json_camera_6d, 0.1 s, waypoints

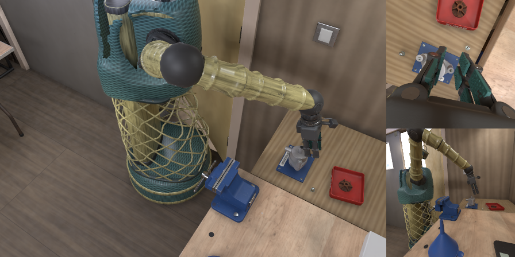R 444 77 1290, 27 71 65, -42 70 -58, 28. Base. Camera 1199, 0 -64 -77
{"arm": {"position": [0.444, 0.077, 1.290], "rotation": [0.867, 0.118, -0.484, -0.419, 0.697, -0.582], "gripper": 0.028}, "base": [0.000, 0.000, 0.000]}

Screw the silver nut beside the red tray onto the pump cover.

{"arm": {"position": [0.456, 0.126, 1.284], "rotation": [0.901, 0.169, -0.400, -0.395, 0.701, -0.593], "gripper": 0.028}, "base": [0.000, 0.000, -0.001]}
